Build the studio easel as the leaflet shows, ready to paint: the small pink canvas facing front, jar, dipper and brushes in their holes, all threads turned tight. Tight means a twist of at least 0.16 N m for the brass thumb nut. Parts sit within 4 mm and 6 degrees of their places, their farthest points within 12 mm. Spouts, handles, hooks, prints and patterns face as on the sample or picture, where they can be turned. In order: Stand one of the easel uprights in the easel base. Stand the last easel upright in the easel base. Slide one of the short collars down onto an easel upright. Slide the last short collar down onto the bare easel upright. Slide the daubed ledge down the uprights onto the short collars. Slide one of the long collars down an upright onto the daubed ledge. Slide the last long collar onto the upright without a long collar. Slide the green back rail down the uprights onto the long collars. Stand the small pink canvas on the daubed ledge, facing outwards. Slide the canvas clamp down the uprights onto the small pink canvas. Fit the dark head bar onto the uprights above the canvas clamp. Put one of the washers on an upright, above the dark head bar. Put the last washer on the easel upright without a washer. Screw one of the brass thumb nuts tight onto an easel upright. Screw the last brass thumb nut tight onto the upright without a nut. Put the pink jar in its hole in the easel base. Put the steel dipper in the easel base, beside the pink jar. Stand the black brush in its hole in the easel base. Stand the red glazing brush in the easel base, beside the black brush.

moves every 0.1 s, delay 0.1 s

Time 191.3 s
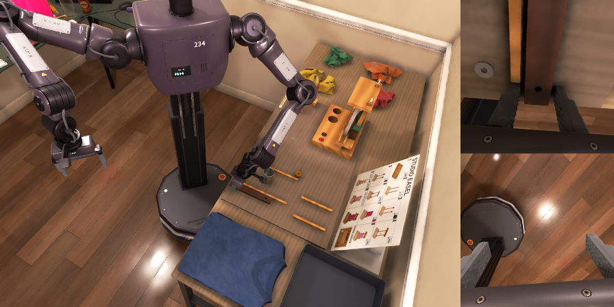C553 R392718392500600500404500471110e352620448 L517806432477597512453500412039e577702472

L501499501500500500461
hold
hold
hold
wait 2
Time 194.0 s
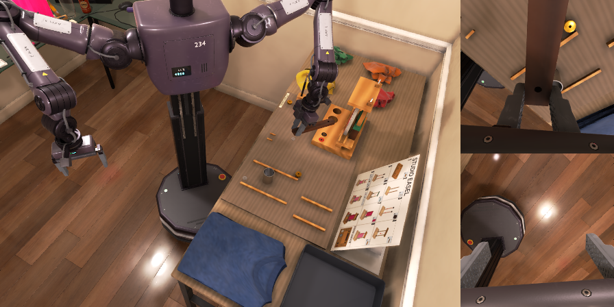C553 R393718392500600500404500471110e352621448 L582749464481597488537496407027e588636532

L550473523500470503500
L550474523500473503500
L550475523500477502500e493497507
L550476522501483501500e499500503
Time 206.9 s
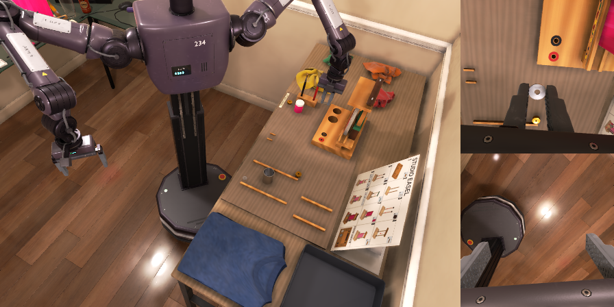C553 R393718392500600500404500471110e352620447 L621746505497599490587497450019e576625543

L540459485501500500500
L543466482504500499500
L546473480506500498500
L545484479506500498500
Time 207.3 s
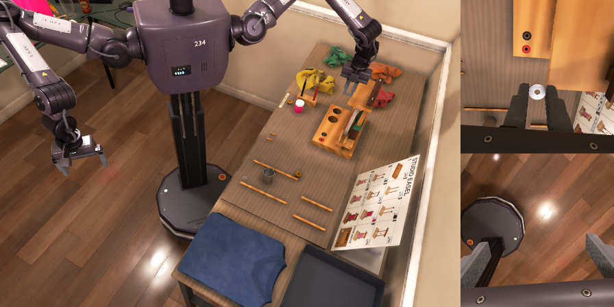C553 R393718392500600500404500471110e352620447 L639727498497600491586498449019e581623535

L540493481505500498500
L529499487504500498500
L518501493
L507500497
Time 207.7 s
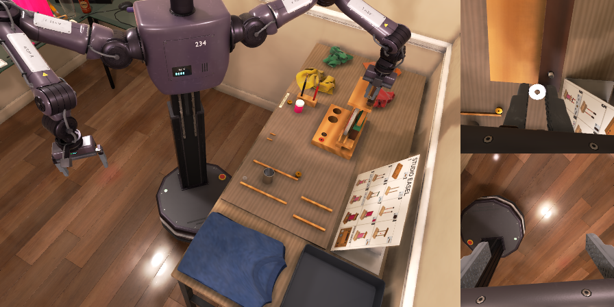C553 R393718391500600500404500471110e352620448 L656724489499600499586500449019e591630520

hold
hold
hold
hold
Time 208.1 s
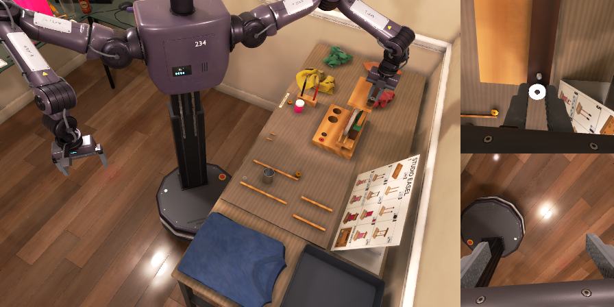C553 R393717392500600500404500471110e352620448 L658724488500600499586500449019e593631519

hold
L501498504
L503496507501499500500
L503498508
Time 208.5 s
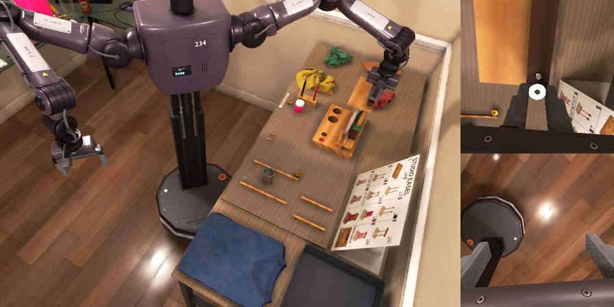C553 R393718392500600500404500471110e352620448 L658724488500600500586500449019e593631518

L502501507
L501502505
L499502502
L498501501
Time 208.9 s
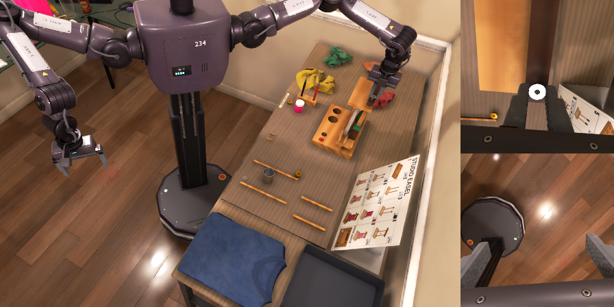C553 R393718392500600500404500471110e352620448 L660724491500600500587500450019e593632517

hold
hold
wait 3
L498498501
hold
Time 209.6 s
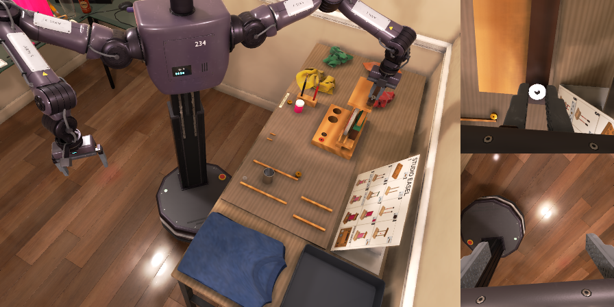C553 R393718392500600500404500471110e352620448 L660725491500600501587500450019e593632518

hold
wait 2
L498500501
L498500501500501500500
L498500501
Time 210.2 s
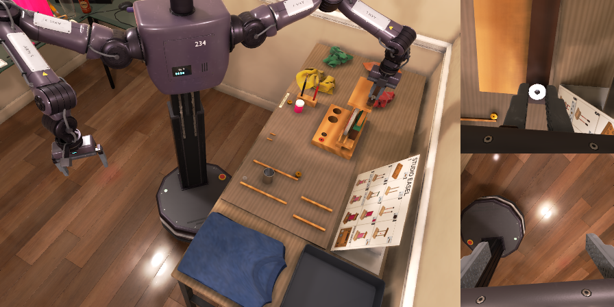C553 R393718392500600500404500471110e352620448 L660724491500600501587500450019e593632518

L498500501
L498501501
L498502501
L498502500
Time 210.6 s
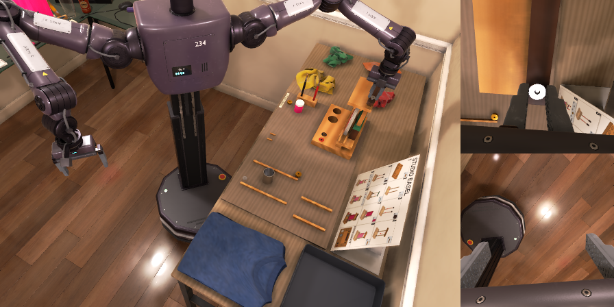C553 R393718392500600500404500471110e352620448 L660725491500600501586500449019e593632518

L498502500
hold
hold
hold
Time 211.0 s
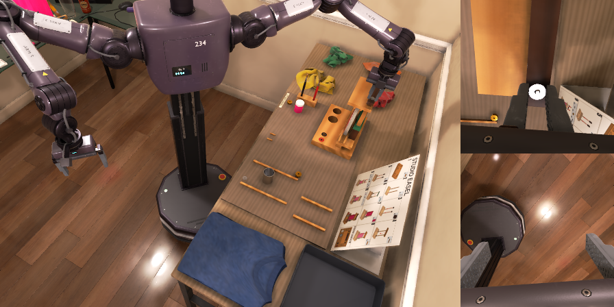C553 R393718392500600500404500471110e352620448 L660726491500600501586500449019e593633518

L498500501
L498502501499500500500
L499503501
L499502501
hold
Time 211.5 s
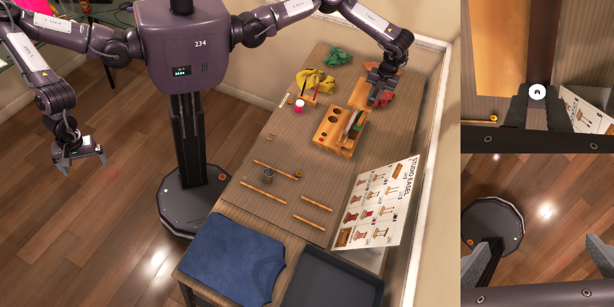C553 R393718392500600500404500471110e352620448 L660727491500600500586500449019e594634518

hold
L498500501
L498499501500500500513
L499498501
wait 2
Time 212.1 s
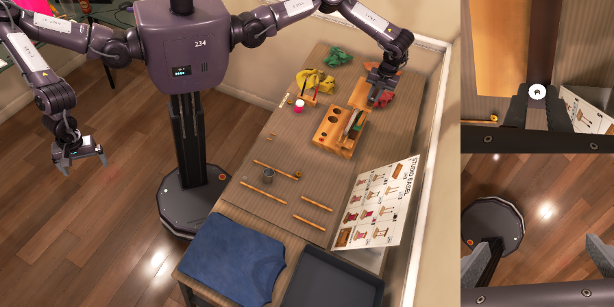C553 R393718392500600500404500471110e352620448 L660727491500600500586500449026e593634518

hold
hold
L496494500
L492489498
L482486494500500500503
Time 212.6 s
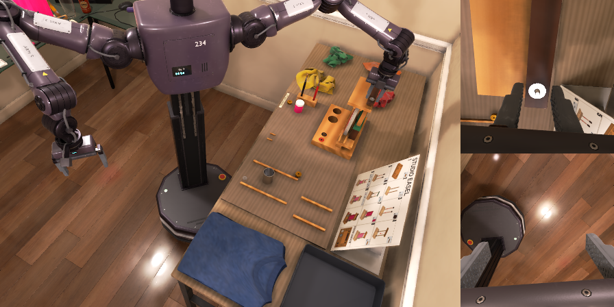C553 R393718392500600500404500471110e352620448 L660726491500600500586500449032e593633518

L470487490
L458494485
L449504481
L446514479
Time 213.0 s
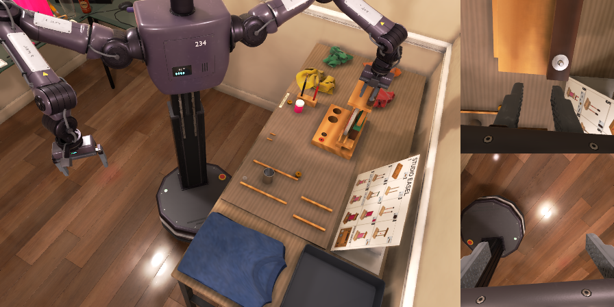C553 R393718392500600500404500471110e352620448 L648722486500600500586500449032e588626525

L447521478
L448525479
L449527479499500500500
L449529480
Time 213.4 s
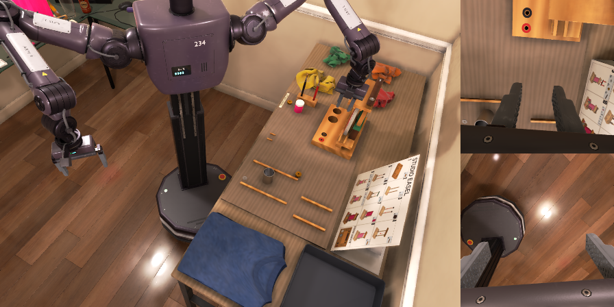C553 R393718392500600500404500471110e352620447 L624731478500600500586500449035e585626531

L449529481
L450529482499500501500
L450530482
L450531481499500501500
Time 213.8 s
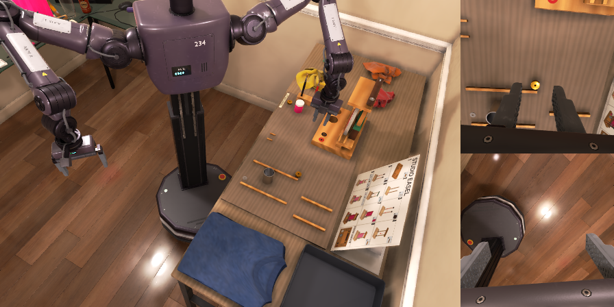C553 R393718392500600500404500471110e352620448 L601744470500600499586500449035e588631529

L451531482
L451531483499499501500
L451531482
L451531482500499500500
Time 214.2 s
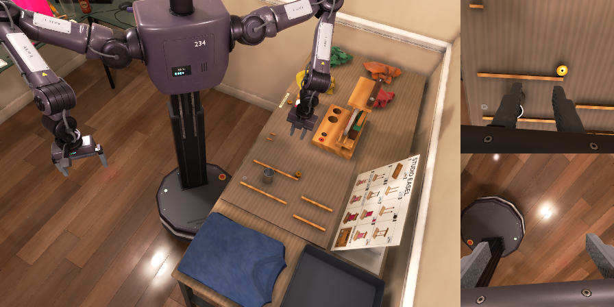C553 R393718392500600500404500471110e352620448 L579758462499600498587500450035e595644521

L452531482
L453532481501499499500
L453532481501499499500
L453533480e488556463
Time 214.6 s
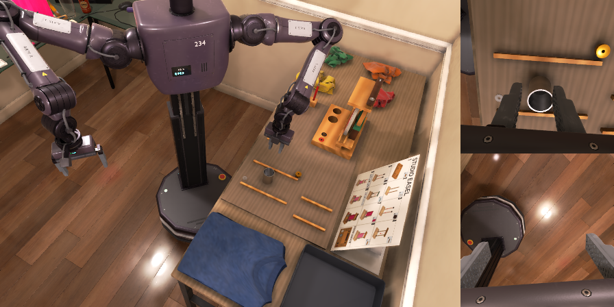C553 R393718392500600500404500471110e352620448 L557773454499600499587500452035e597669508

L454533480500499499500e483552462
L458530480e479545465
L464527482500500500500
L475521487
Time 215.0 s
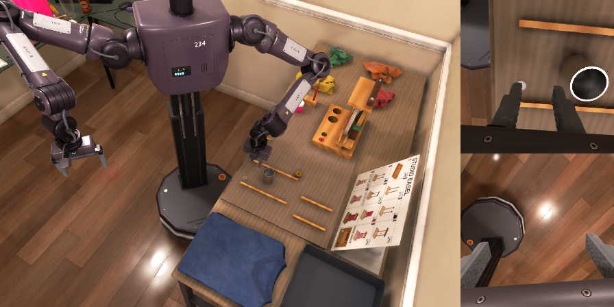C553 R392718392500600500404500471110e352620448 L537787446501600500588499453035e590692493

L485513492
L493506497
hold
hold
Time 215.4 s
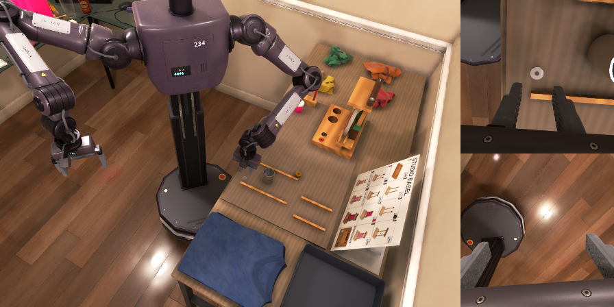C553 R392718392500600500404500471110e352620448 L529794442501600500588499453035e584699487

hold
hold
hold
L501500501
L502500501
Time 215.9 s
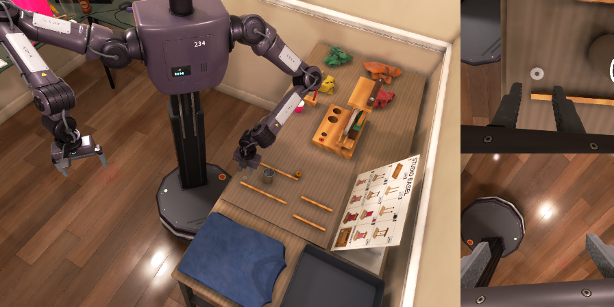C553 R392718392500600500404500471110e352620448 L529794442501600500588499453035e584699487

hold
hold
hold
L500505501
L500512502
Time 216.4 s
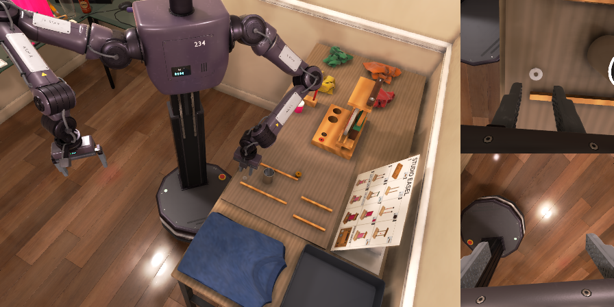C553 R392718392500600500404500471110e352620448 L529794442500600500588499453035e584699488

L500519502
L500523502500501501500
L500521502
L500516501500500500500
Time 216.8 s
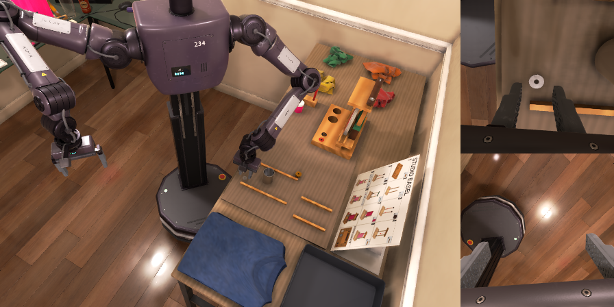C553 R392718392500600500404500471110e352620448 L529802442500600500588500452035e583701488

L500510501
L500505501
L500502501
hold
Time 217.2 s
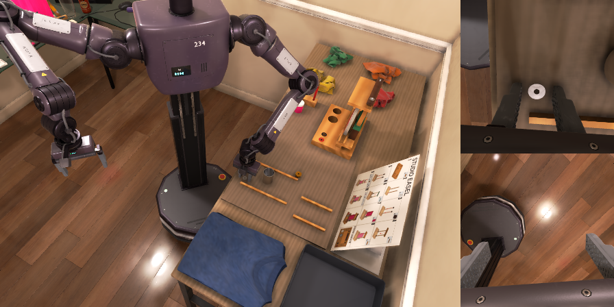C553 R392718392500600500404500471110e352620448 L529807442500600500588500452035e581703488

hold
L500501501500500500465
hold
hold
hold
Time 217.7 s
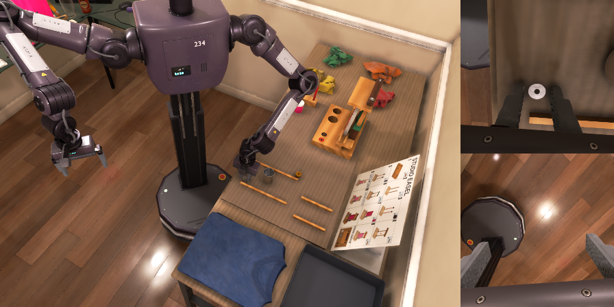C553 R392718392500600500404500471110e352620448 L529807442500600500588500452023e581703488

hold
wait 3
L501496502
L503491503
L509482508
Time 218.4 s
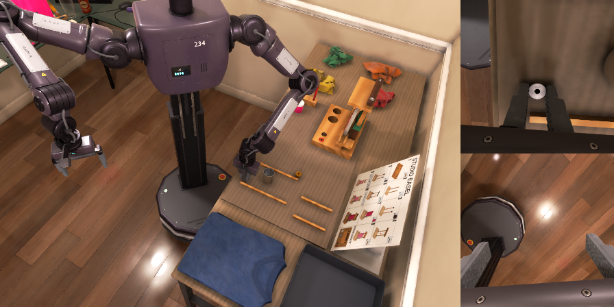C553 R392718392500600500404500471110e352620448 L529806442500600500588500452019e581703488

L517474516
L527470525
L535470532
L540470535
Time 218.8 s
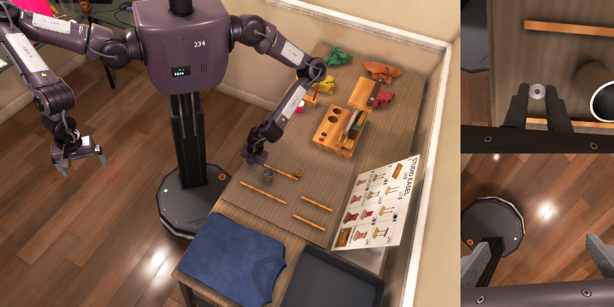C553 R392718392500600500404500471110e352620448 L539794450500600500588500452019e588694495

L542470535
L542470535
L542471535
L542471535
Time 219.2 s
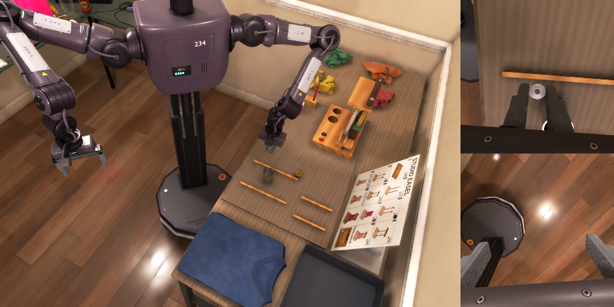C553 R393718392500600500404500471110e352620448 L558781464500600500588500452019e597670510

L543470534
L543470534e487442522
L543470534
L544470532500500501500
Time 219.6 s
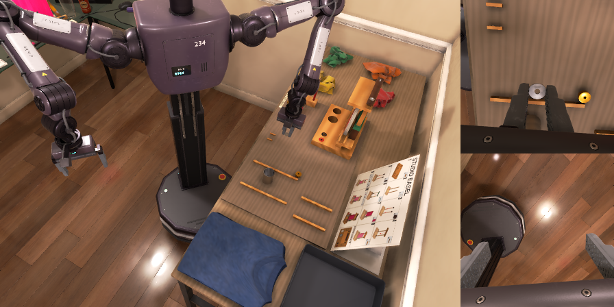C553 R393718392500600500404500471110e352620448 L578768478500600500588500452019e594642521

L544470532501501501500
L545469531
L544470530
L545469530
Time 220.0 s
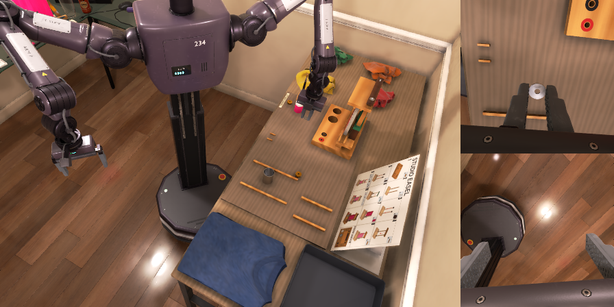C553 R393718392500600500404500471110e352620447 L598754491499600501587501451019e585623528

L545469529501500500500
L547470528
L548471527
L548471526500501501500
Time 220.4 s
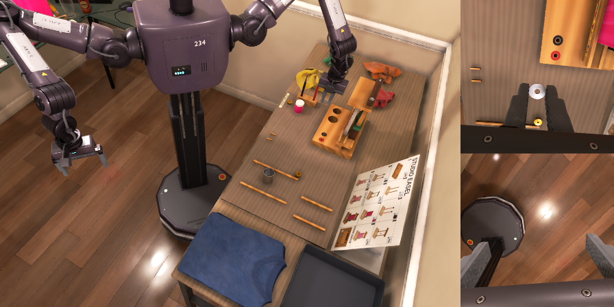C553 R393718392500600500404500471110e352620447 L619741503499600502587502451019e579614529

L549472524
L551475522
L553477521500500499500
L555481519
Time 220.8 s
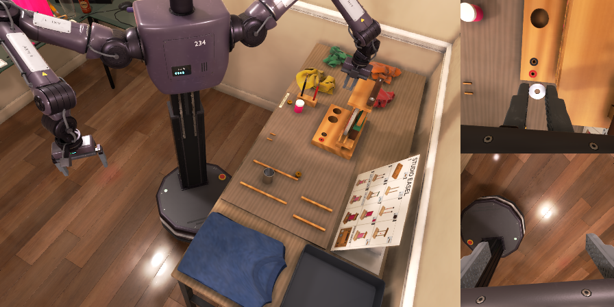C553 R393718392500600500404500471110e352620447 L643729512498600502587503450019e581614525

L556485516500501498500
L553491513499501498500
L548495510
L536498507
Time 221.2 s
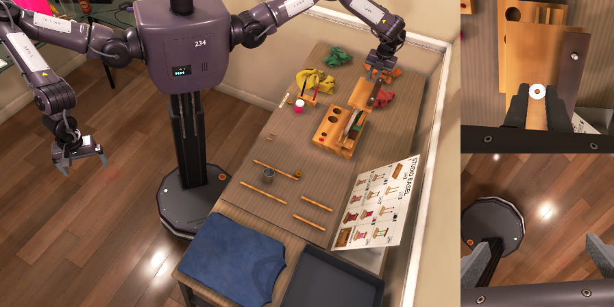C553 R393718392500600500404500471110e352620447 L667724517498600500586502449019e590624516

L522499505500500498500
L510498503
hold
hold
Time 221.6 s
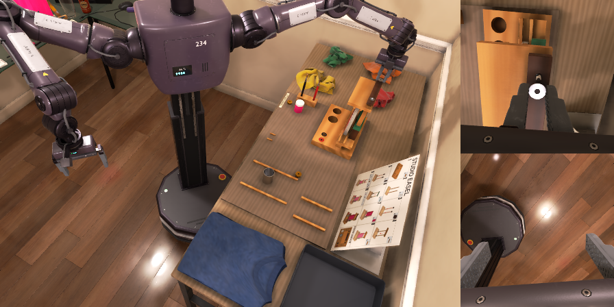C553 R393718392500600500404500471110e352620448 L676724518500600500586500449019e596634510

hold
hold
hold
hold
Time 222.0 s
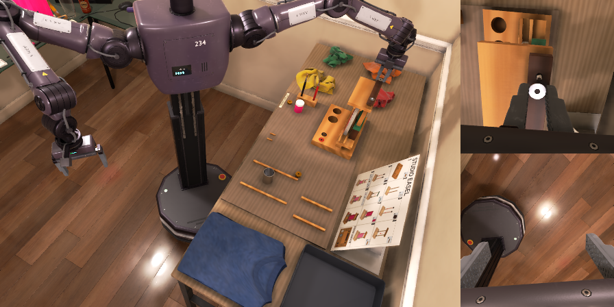C553 R393718392500600500404500471110e352620447 L676724518500600500586500449019e596634510

L497499501
hold
hold
hold
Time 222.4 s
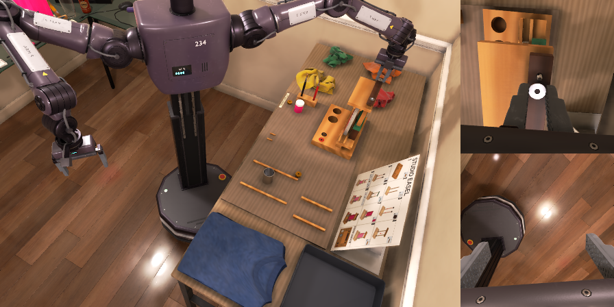C553 R393718392500600500404500471110e352620448 L676724518500600500586500449019e596634510

hold
L500498503
L502496506
L503498507
L503500507
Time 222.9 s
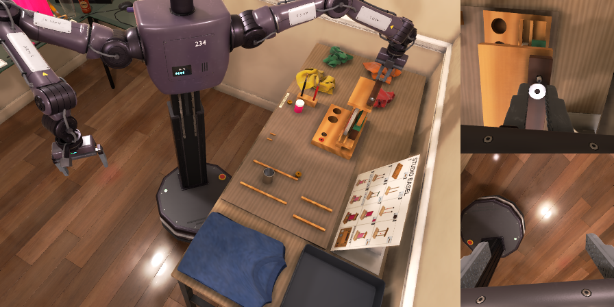C553 R393718392500600500404500471110e352620448 L676723519500600500586500449019e596635510

L501501504
L499502501
hold
hold
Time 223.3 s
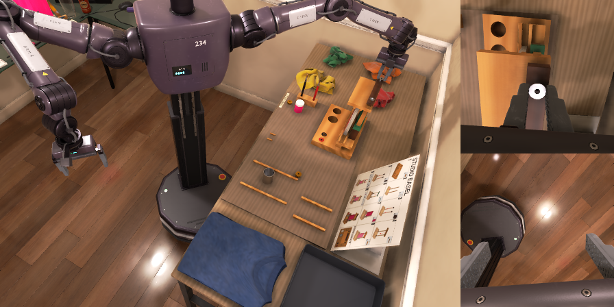C553 R393718392500600500404500471110e352620448 L678724521500600500586500449019e596637510

hold
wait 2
L498498502
hold
hold
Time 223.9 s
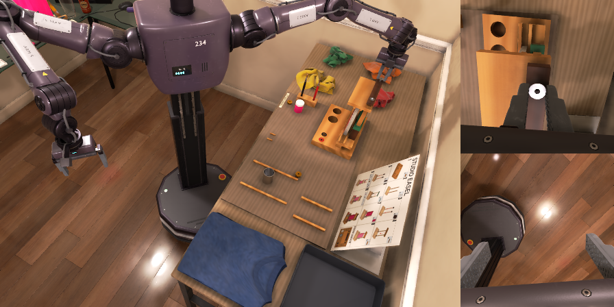C553 R393718392500600500404500471110e352620448 L678724521500600500586500449019e596637510

hold
L498499500
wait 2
L498500500
L498501500
L498502501
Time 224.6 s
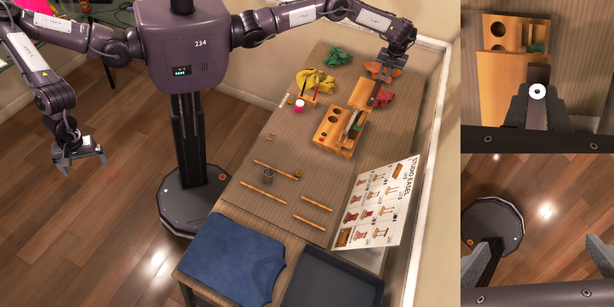C553 R393718392500600500404500471110e352620448 L678725521500600500586500449019e596637510

L498502501
L498502500
L498501500
hold
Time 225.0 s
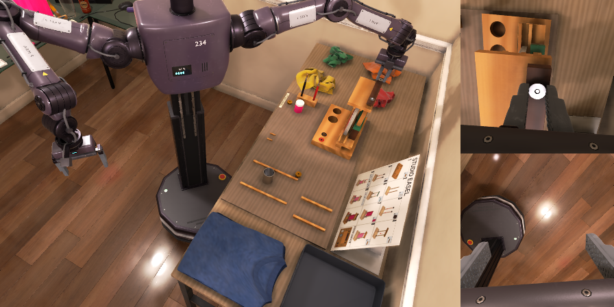C553 R393718392500600500404500471110e352620448 L678726521500600500586500449019e597638510

hold
L498500501
L498501501
L498502501
L498502501
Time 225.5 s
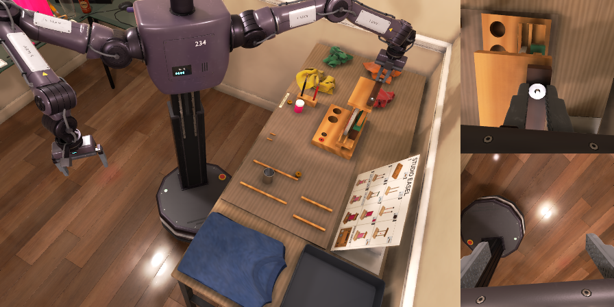C553 R393718392500600500404500471110e352620448 L678727521500600500586500449019e597638510

L498502501
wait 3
L498500501
L498499501500500500514
L498498500
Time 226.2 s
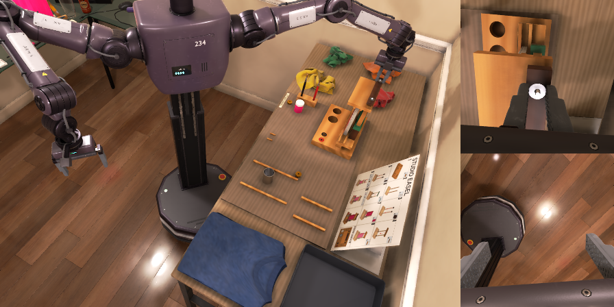C553 R393718392500600500404500471110e352620447 L677727521500600500586500449019e597638510

hold
hold
hold
hold
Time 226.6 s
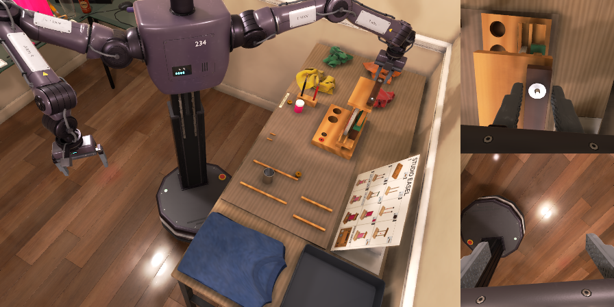C553 R393718392500600500404500471110e352620448 L677727520500600500586500449033e597638510

L498499501
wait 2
L497495499
L494490497500500500515
L486484490
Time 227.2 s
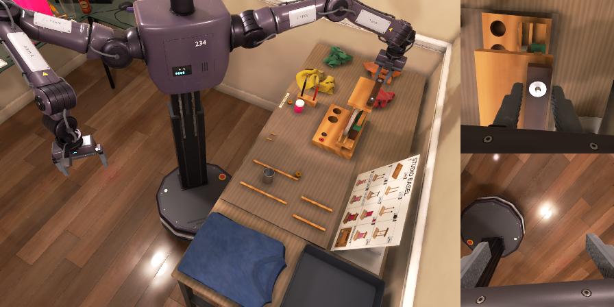C553 R393717392500600500404500471110e352620448 L677726520500600500586500449033e596637510

L476483481
L466486473
L457492467
L454500464500499500500
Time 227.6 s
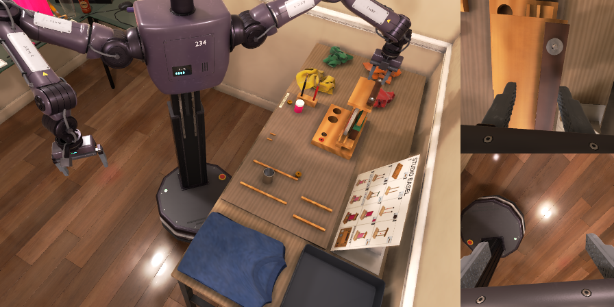C553 R393718392500600500404500471110e352620448 L665720511500600500586500449048e591624514

L454508463
L456515463
L458521463e496498505
L461527464
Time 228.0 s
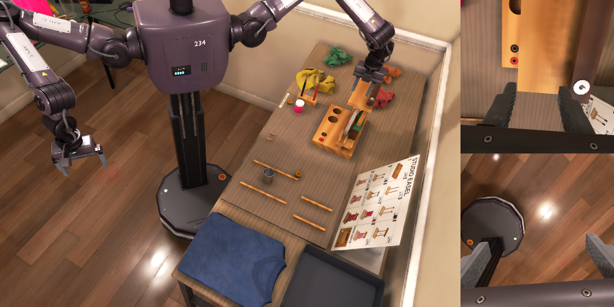C553 R393718392500600500404500471110e352620447 L645725495501600500587499450048e584616522

L463531465500499501500
L465534466
L467537468499499500500
L469539468
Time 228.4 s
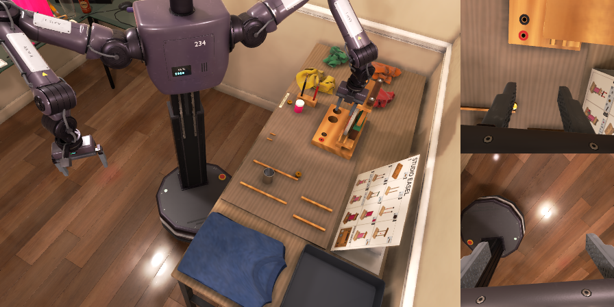C553 R393718392500600500404500471110e352620448 L629739480500600501587500451048e587621522

L470540468
L471541470500499500500
L471541470
L471542471
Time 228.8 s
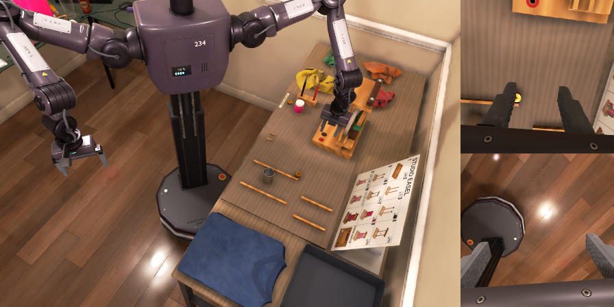C553 R393718392500600500404500471110e352620448 L615758466500600500588500452048e594636519

L472542471499500500500
L471543472
L471542474
L472539477
